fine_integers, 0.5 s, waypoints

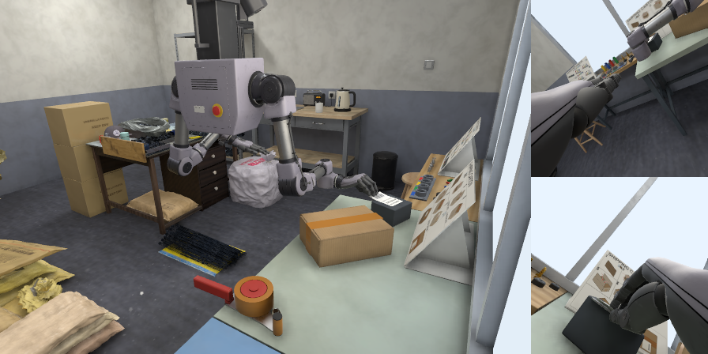R 360 -504 84, -2 -82 -57, -1 -57 82, 0, tips 15 40 124, 21 54 125, 5 54 125, -11 51 122, -29 49 109. L 358 144 133, 11 -26 -96, -37 89 -28, 29, tips 55 -104 75, 30 -143 97, 5 -154 102, -20 -141 102, -45 -123 84. Base. Camera -946 -820 646, 78 52 -35, 54 -84 -3
35984,-50421,8409,21761,-212,-193,0,1471,4043,12399,2101,5382,12513,500,5386,12544,-1106,5055,12178,-2857,4950,10932,35848,14406,13338,-5955,29995,-4247,2941,5523,-10398,7460,3030,-14326,9693,500,-15353,10209,-1971,-14135,10185,-4454,-12319,8428,0,0,0

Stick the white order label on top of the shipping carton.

38139,-44874,14381,21835,-225,-139,13,1607,4987,12068,2090,4756,12302,500,4920,12364,-1104,4838,12126,-2841,4948,10932,35853,14617,13356,-5952,29993,-4224,2923,5481,-10439,7478,3014,-14298,9721,500,-15261,10284,-1972,-14447,9772,-4419,-12369,8411,4,3,5
